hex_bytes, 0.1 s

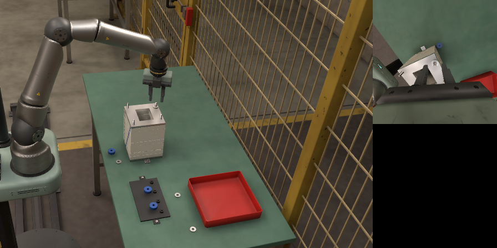R -19 1052 1518, 0 100 0, 100 0 -5, 34. Base. Camera 1281, 6 61 79, 100 -10 0

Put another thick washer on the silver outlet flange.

7FE8087D1800800800AFC800800800
